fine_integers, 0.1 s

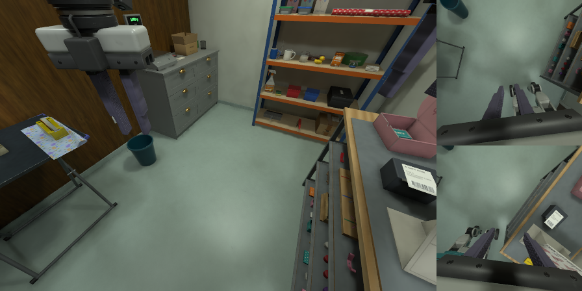R 439 -360 402, 0 0 -100, 0 -100 0, 80. L 421 170 330, 0 0 -100, 0 -100 0, 30. Base. Head 0 42. Camera 153 0 520, 74 0 -67, 0 -100 0
43913,-36013,40174,31409,-41,12,8028,42067,16982,33038,-31378,-17,-69,3000,0,0,0,-6,7341

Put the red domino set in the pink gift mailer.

44013,-36013,40174,31414,-41,0,8028,42135,16973,33017,-31371,-15,-48,3000,-1316,-7,84,-10,7341
